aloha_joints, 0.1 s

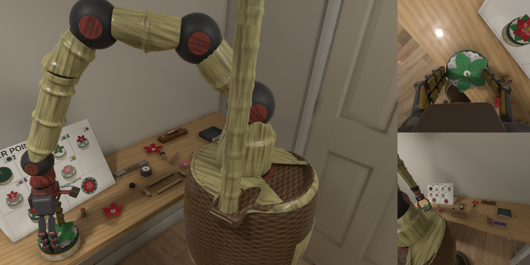R joints -40 42 31 84 1 23 -6, 472 380 869, 0 0 -100, 72 -70 -1, 98. Torso joints 386. Camera -257 674 1612, 50 -73 -47, -81 -58 4
[-0.707, 0.725, 0.536, 1.471, 0.016, 0.404, -0.108, 0.74, 0.386]

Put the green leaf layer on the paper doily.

[-0.707, 0.730, 0.536, 1.468, 0.015, 0.405, -0.106, 0.86, 0.386]
